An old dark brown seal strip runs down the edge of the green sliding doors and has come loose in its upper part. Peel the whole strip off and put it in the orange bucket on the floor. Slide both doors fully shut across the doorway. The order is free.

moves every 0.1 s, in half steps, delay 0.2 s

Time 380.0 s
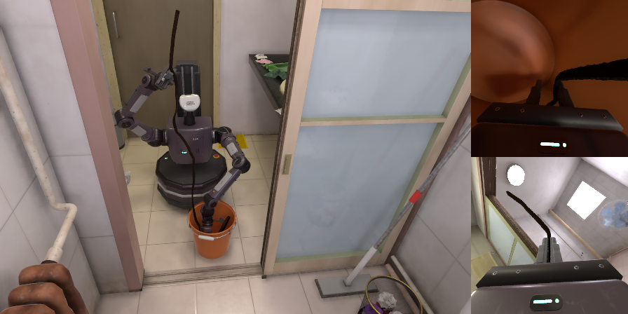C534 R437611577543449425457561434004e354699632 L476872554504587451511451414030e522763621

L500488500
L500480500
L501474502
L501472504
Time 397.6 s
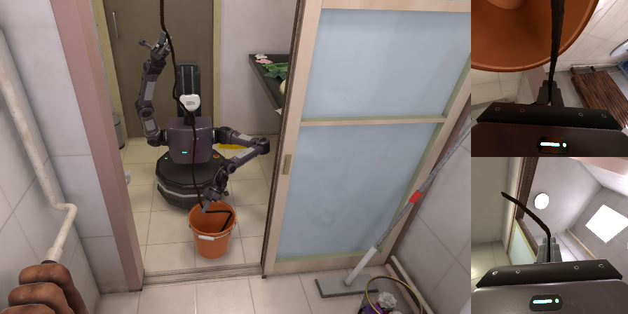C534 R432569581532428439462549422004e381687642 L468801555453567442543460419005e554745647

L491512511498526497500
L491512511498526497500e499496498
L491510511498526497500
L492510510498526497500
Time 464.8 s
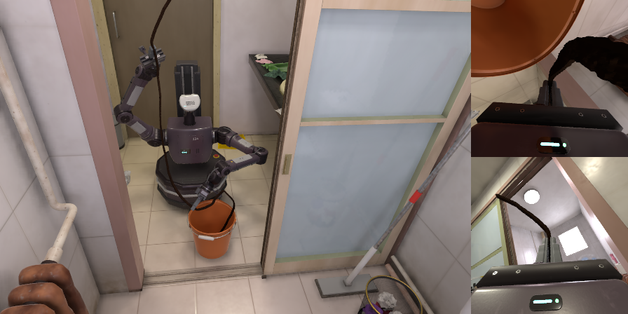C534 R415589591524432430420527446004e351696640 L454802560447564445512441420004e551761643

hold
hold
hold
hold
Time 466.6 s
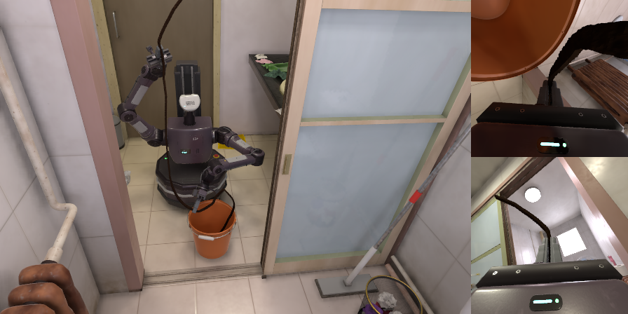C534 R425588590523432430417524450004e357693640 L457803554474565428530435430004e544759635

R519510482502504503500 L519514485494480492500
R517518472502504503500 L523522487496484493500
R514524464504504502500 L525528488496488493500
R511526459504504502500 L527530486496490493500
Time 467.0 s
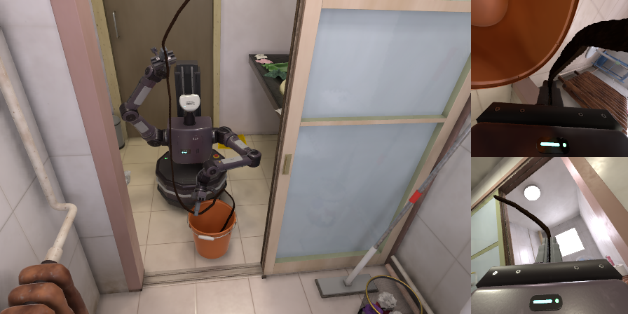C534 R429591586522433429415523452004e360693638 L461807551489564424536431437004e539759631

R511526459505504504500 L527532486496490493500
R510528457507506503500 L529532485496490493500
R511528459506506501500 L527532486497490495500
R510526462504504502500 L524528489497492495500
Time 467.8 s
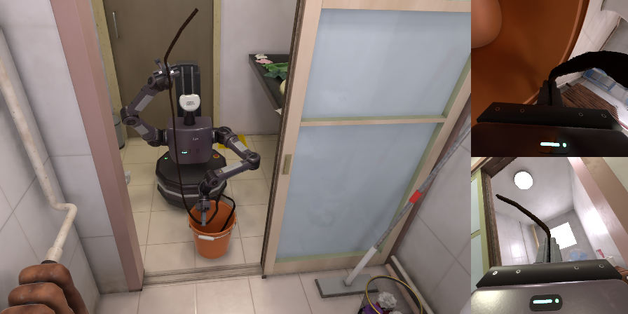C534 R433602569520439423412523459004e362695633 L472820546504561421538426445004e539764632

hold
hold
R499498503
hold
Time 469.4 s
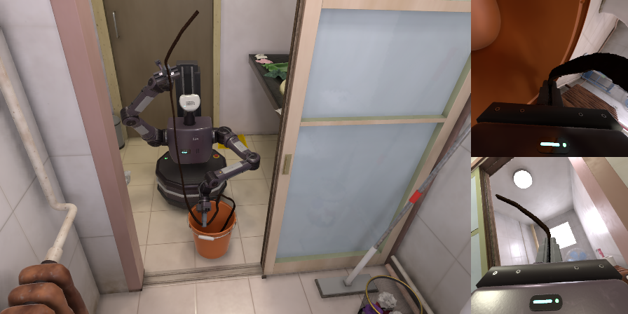C534 R434603568520439423412523459004e362696632 L472820545505561421538425445004e539764631

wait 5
R502502503501502502500e501496504 L501502502499500498500
R505508504e501496504 L504508502499502496500
R508516504504504502500 L505516504499504491500e499494498
R509524503507506503500 L506522506499506488500
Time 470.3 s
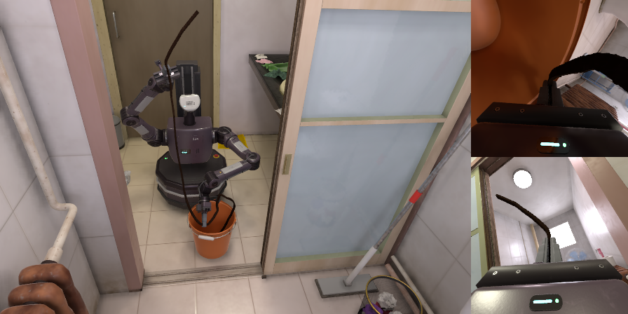C534 R434603568520439423412523459004e362695633 L472821545505560421537425445004e539764632

R516528509505506504500 L509526506500506486500
R517532508505506504500 L511532509500508483500
R519534507507506503500 L510534510501510480500
R519534507507506503500 L508532509502510482500
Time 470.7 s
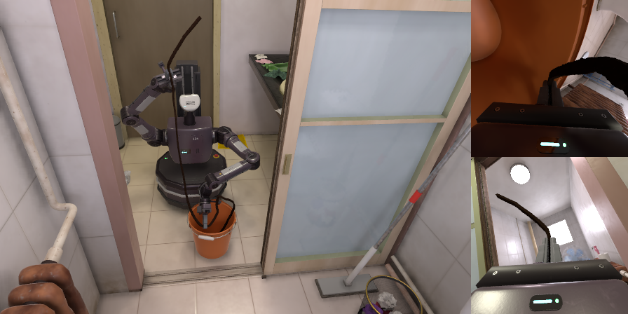C534 R437609569518442420410522463004e362695633 L474826546508560420527422444004e539763631

R521532505505506504500 L504532509504512485500
R524530503506506506500 L499534513507514488500
R527528501506506506500 L493534514510518490500
R529526500505508504500 L488532515513522494500e499486498
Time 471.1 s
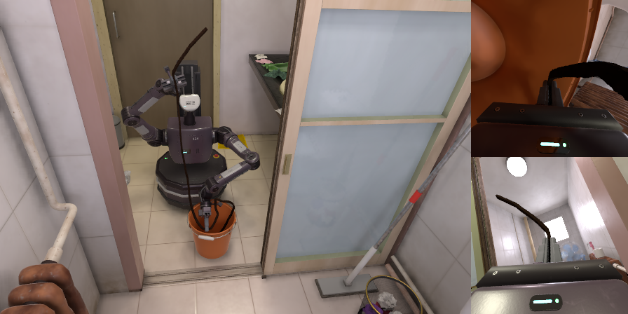C534 R441617569516447417408521468004e365695632 L475834549508561421512421440004e539763631

R528526498505508504500 L487532516515522497500e502488499
R530526499505506504500 L485532517517522496500
R530526499503506505500 L485534517517524496500
R529524497504506507500 L485532517518524498500
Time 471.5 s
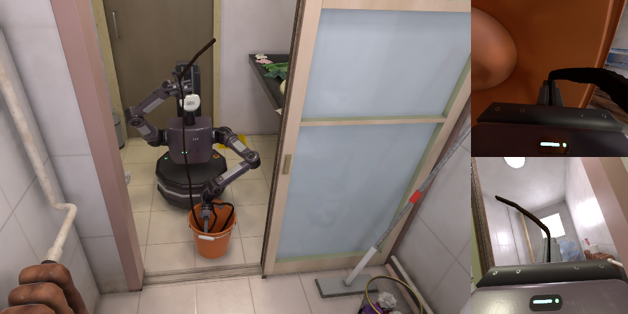C534 R448623569514450414406520474004e371695631 L473842552499568427499427432004e539761631

R526522499505506504500 L488530515515520497500
R522518500504504502500 L490524514512516497500
R516512499502504503500 L491518511509512499500
R507506500 L494510506506508498500
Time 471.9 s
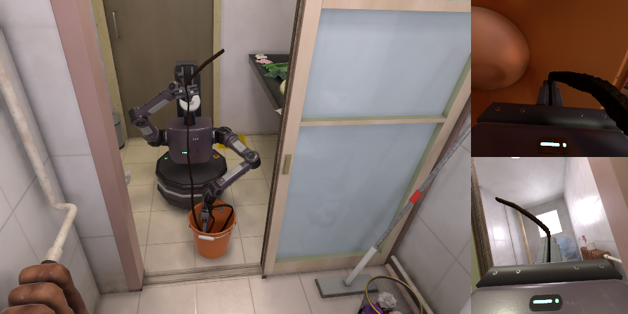C534 R454628568512454412404517478004e376695630 L470849555490576436486435425004e539761631

R504504502
L500498500502502499500
L500498500
hold
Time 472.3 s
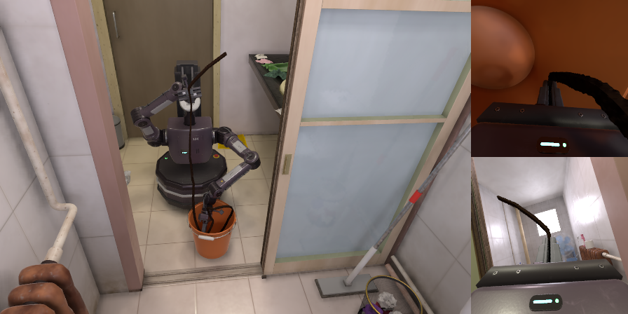C534 R456630568511454412403516479004e378695630 L469851557487579440482438423004e539761631

hold
hold
hold
R497498502
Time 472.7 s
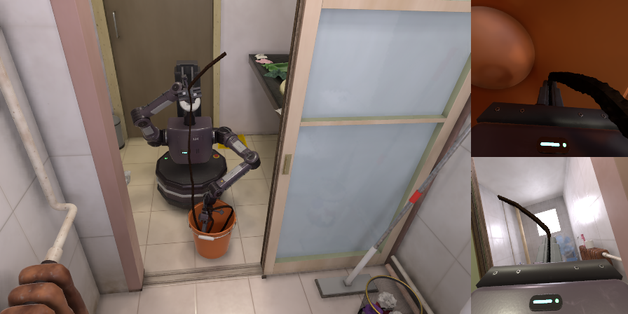C534 R456630568511454412403516479004e378695630 L469851556487579440482439423004e539761631

hold
hold
R498498501
hold
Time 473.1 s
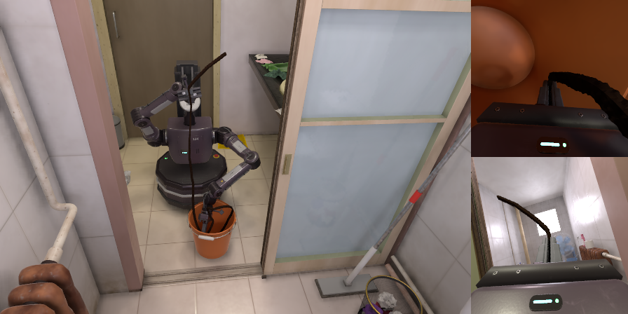C534 R456630568511454412403516479004e378695630 L469851556487579440482439423004e539761631

hold
hold
hold
hold
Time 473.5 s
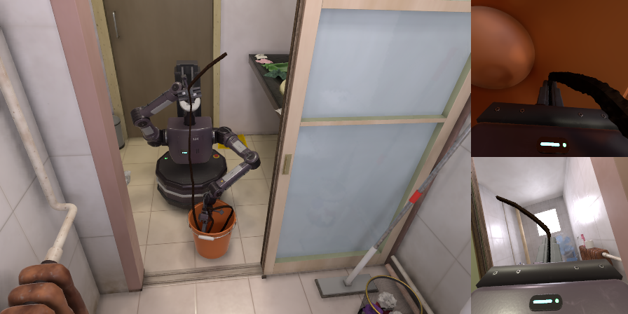C534 R456630568511454412403516479004e378695630 L469851556487579440482439423004e539761631

hold
hold
hold
hold
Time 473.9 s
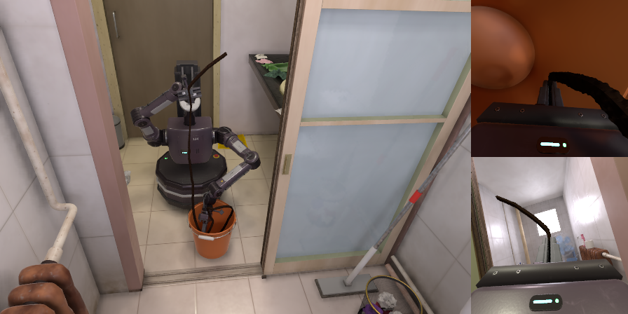C534 R456630568511454412403516479004e378695630 L469851556487579440482439423004e539761631

hold
hold
hold
hold
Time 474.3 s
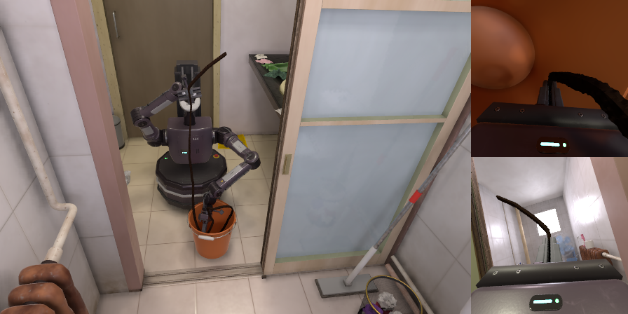C534 R456630568511454412403516479004e378695630 L469851556487579440482439423004e539761631

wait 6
R502500499 L501500502499502498500
R508504497501502502500 L501502502501506497500
R516510492 L504506502501510494500
R524514486503502501500 L504508502500512490500
R532518483503502501500 L505512504499514488500
R534518482503504501500 L506514506499518488500
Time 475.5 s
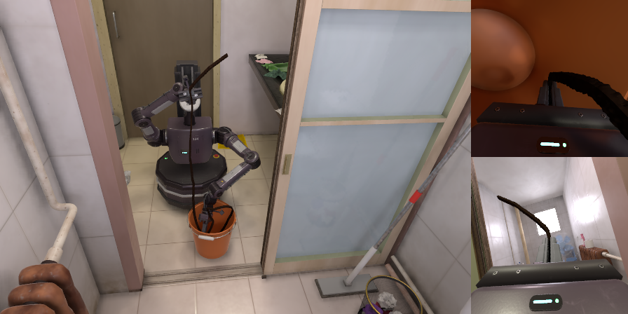C534 R459631566511455411403516480004e381695629 L470852557487579441476439424004e539761631

R535518481504504499500 L506514506501518487500
R535518481 L508514504501518487500e494492494
R534520482503502501500 L505514504499518488500e494492494
R528518484503504501500 L503514505500516490500
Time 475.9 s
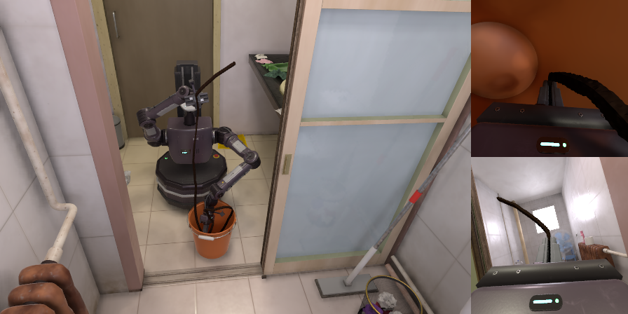C534 R467636562509458410403516483004e389696628 L471855558486581443461442428004e538760630

R520516487503502501500 L496512505502514492500
R510514490503502501500 L491510504502510496500
R498510494 L483508504503506501500
R493508497 L480508506502504503500
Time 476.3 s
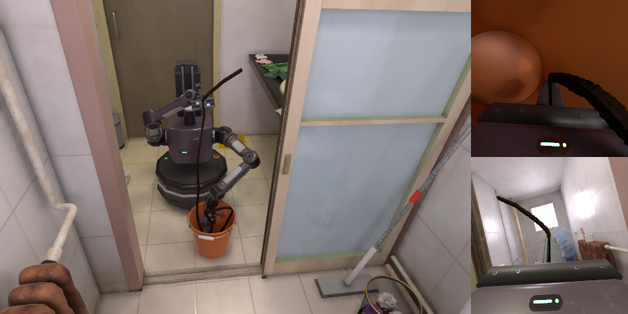C534 R473640558508460409403516485004e394697628 L471858559485582445450446433004e537760629

R488506496502502499500 L477508506503504505500
R488506496 L478510503503502505500
R489506498503502501500 L481508503502502503500
R489506498 L482506505502502503500
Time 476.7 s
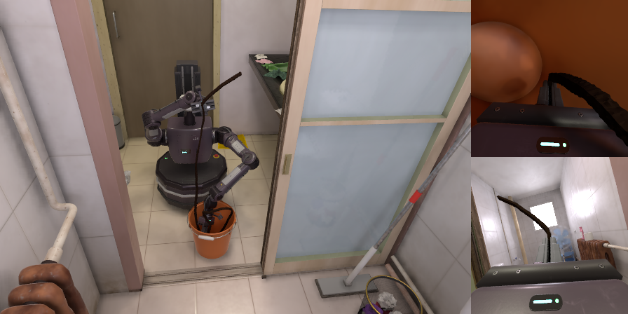C534 R472642556507461408402517486004e393697627 L467861560481583447450446433004e535762628

R493502500 L487504502
R493500500 L491502501501502502500
hold
hold
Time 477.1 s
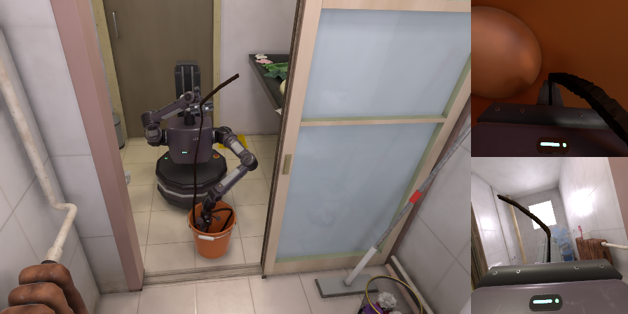C534 R470643556506462408402516486004e392698626 L463862560478583449451445432004e534763628

hold
hold
hold
hold
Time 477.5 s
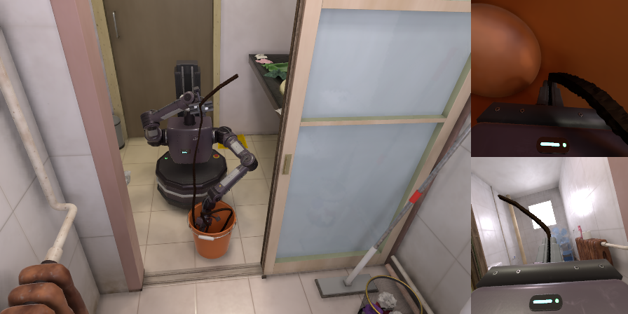C534 R470643556506462408402516486004e391698626 L463862560478583449451445432004e534763628

hold
hold
hold
hold
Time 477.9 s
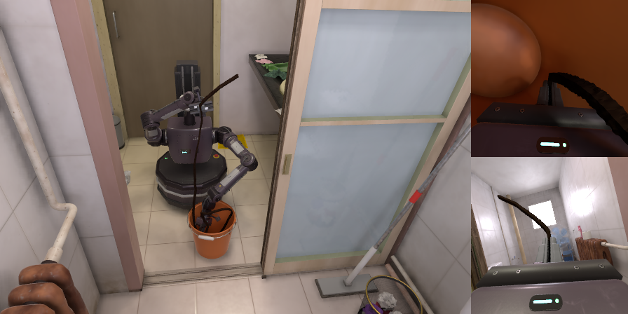C534 R470643556506462408402516486004e391698626 L463862560478583449451445432004e534763628

hold
hold
hold
hold
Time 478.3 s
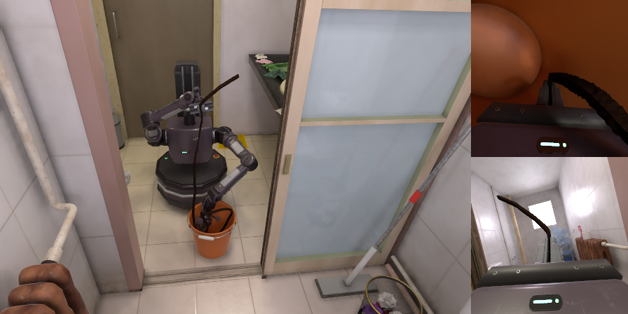C534 R470643556506462408402516486004e391698626 L463862560478583449451445432004e534763628

hold
hold
hold
hold
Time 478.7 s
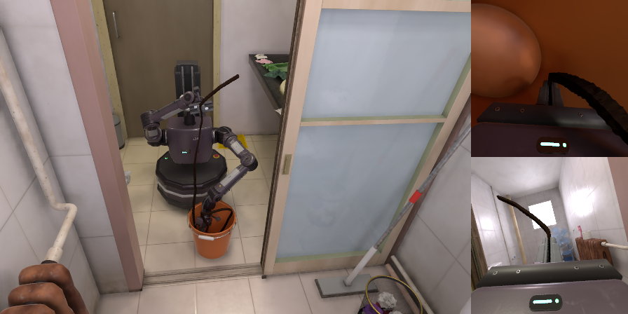C534 R470643556507462408402516486004e391698626 L463862560478583449451445432004e534763628

hold
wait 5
R495500503
R489502502
R484502501 L498500501
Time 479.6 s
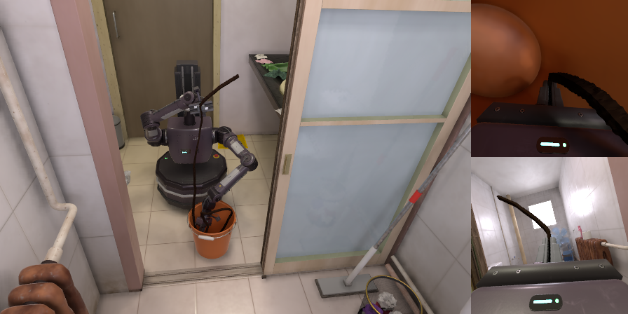C534 R470644556506462408402516486004e391698626 L463862560478583449451445432004e534763628

R478504503 L497500502
R472506505 L495498503
R469506504 L494498502
R471506503 L496498501
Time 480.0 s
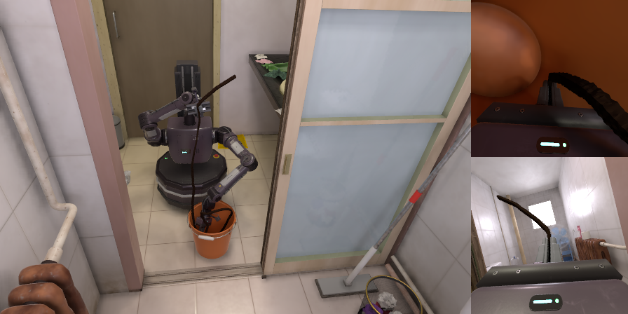C534 R465645556507462408402516486004e387699625 L462862561478583449451445432004e534763628

R473506504 L497498502
R481504503 L497498502
R488500503
L498498501
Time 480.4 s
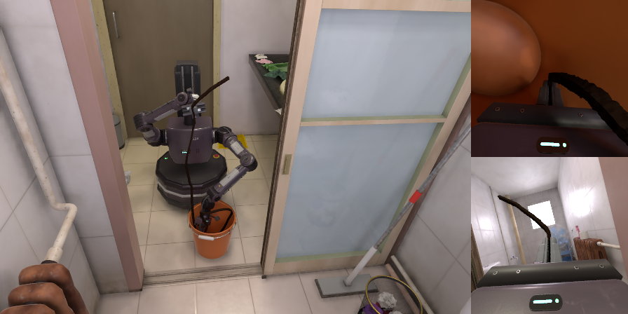C534 R460646557506462408402516486004e382700623 L462862561478583449451445432004e533763627

hold
hold
hold
hold
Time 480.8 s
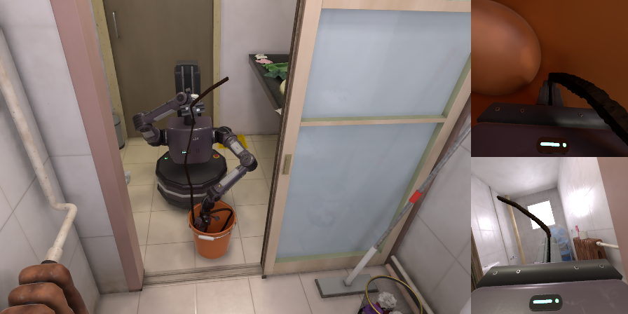C534 R460646557506462408402516486004e381700623 L461862561478583449451445432004e533763627

hold
hold
hold
hold
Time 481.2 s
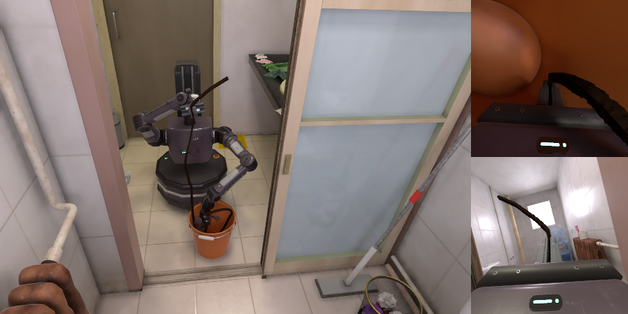C534 R460646557506462408402516486004e381700623 L461862561478583449451445432004e533763627

hold
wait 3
L504500502
L508502504500500500510
L513504508500500500504
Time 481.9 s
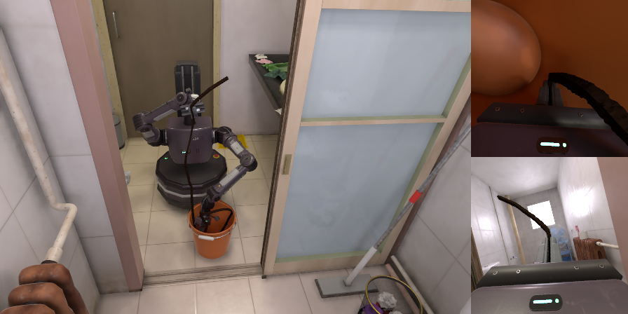C534 R460646557506462408402516486004e381700623 L462862561478583449451445432004e534763627

L514504510499500498524
L510504508
L504502502500500500517
L503500501
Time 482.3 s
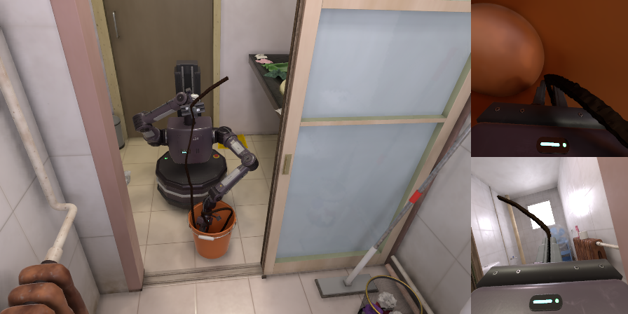C534 R460646557507462408402516486004e381700623 L464863563478583449451445433008e536764629

hold
hold
hold
hold
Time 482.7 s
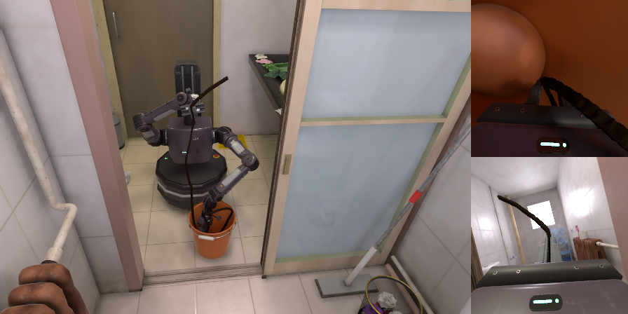C534 R460646557506462408402516486004e381700623 L464864563478583449451445432031e536764629

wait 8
L500494500
L499490498
L499484498
L497480499e501486497
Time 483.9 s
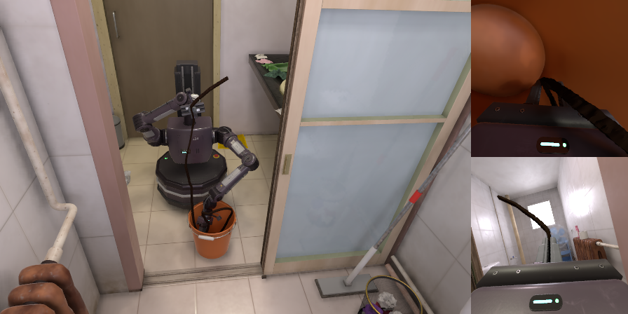C534 R460646557506462408402516486004e381700623 L464863563478583449451445432031e536763629

L496476498e498486497
L494474499e498484497
L496474498e499486498
L497478499e500492500
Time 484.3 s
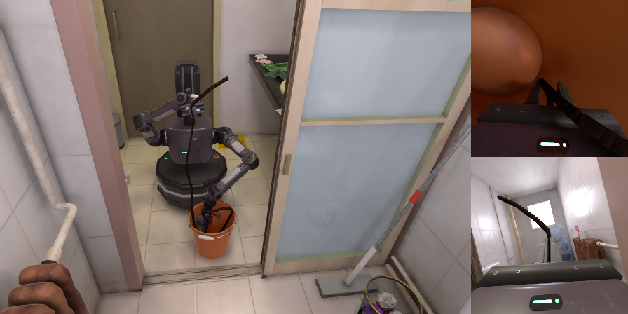C534 R460646557507462408402516486004e381700623 L464858562478583449451445432031e536760629

L497482499
L497488499
hold
hold
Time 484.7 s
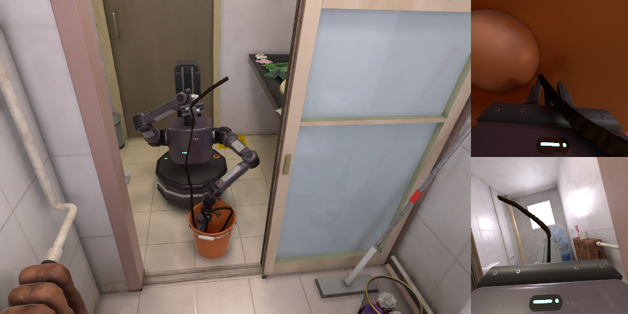C534 R460646557506462408402516486004e381700623 L463854562478583449451445432031e536758629

hold
hold
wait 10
R496498505 L501496502500500500503
R495498511 L503492501502500499509
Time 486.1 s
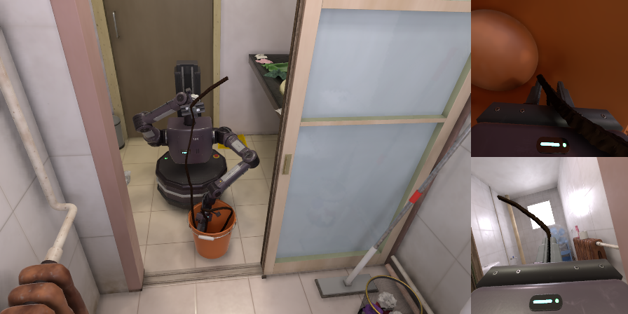C534 R460646557506462408402516486004e381700623 L463854562478583449451445432031e536758629

R492496520 L504488502503498501500
R491496526e498496504 L505486504506496501516
R489496529 L506484506507494503500
R490496531 L505482504507494503507
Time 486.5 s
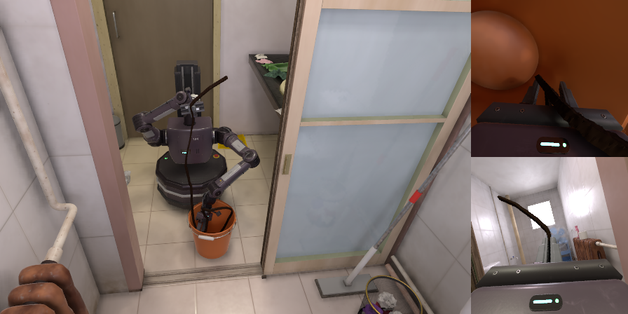C534 R459646560507462408402516486004e381700624 L464852562478584451452447430047e537757629

R489496529 L505482504507496503500
R490496531 L506484506507496503507
R489496529 L506484506506496501500
R489496527 L505484504506496501500
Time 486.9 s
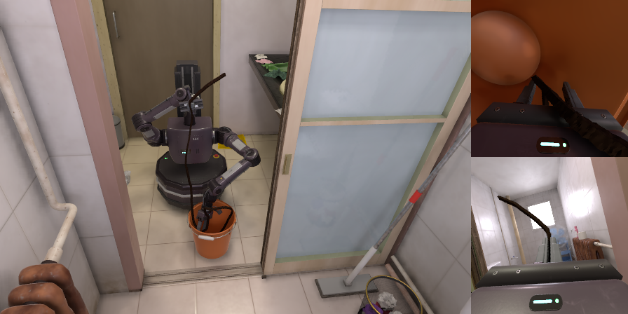C534 R456645567507462408402516486004e380699624 L465849563478586454456449426061e538755630

R492496520 L504488502506496501500
R496498515 L503492501
L501496502
L501498502500500500503
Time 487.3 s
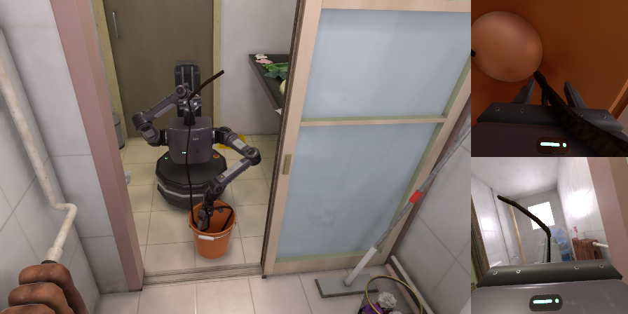C534 R455645571507462408402516486004e381699624 L466847564479587456458451423061e539754630

hold
R498498501
hold
hold
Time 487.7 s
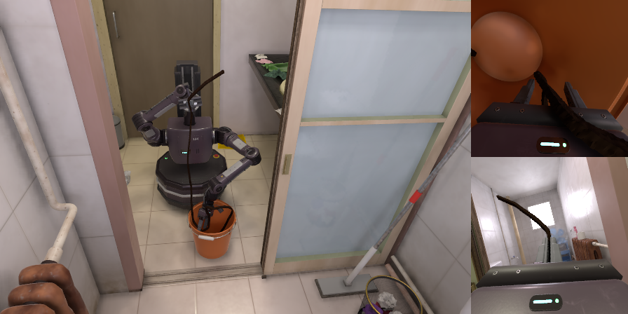C534 R455645571506462408402516486004e381699624 L466847564478587456459451423061e539754631

hold
L498498501
hold
hold
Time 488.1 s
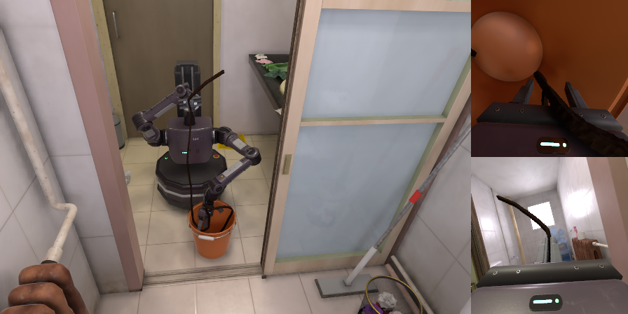C534 R455645571507462408402516486004e381699624 L466847564478587456459451423064e539754631

hold
hold
hold
hold
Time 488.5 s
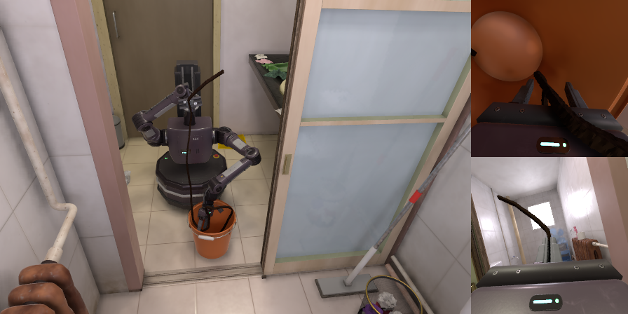C534 R455645571507462408402516486004e381699624 L466847564478587456459451423064e539754631

hold
hold
hold
hold
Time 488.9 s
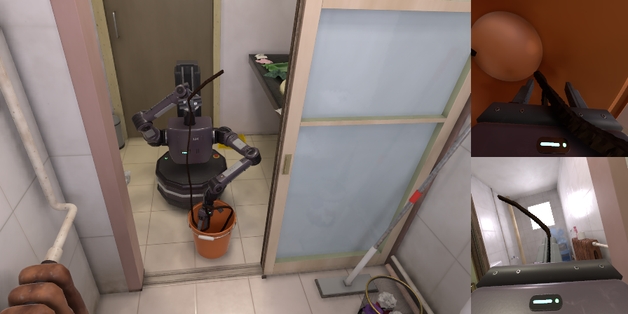C534 R455645571507462408402516486004e381699624 L466847564478587456459451423064e539754631

hold
hold
hold
hold
